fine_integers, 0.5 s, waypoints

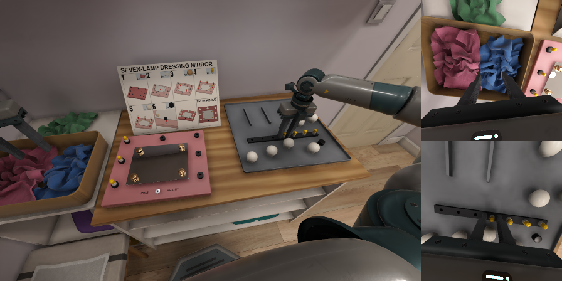R 497 -508 29, 0 0 -100, -20 -98 0, 29. L 611 411 156, 0 0 -100, 12 -99 0, 60. Base. Head -19 49. Camera 128 -26 572, 62 -21 -76, -33 -95 0
49712,-50846,2911,-31240,3213,-33,2936,61103,41127,15606,-31333,-1856,2,5985,0,0,0,-3312,8564

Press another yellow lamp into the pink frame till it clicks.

49720,-50773,3696,-31238,3209,-42,36,61095,41122,15615,-31348,-1857,7,5985,1,5,0,-3305,8564
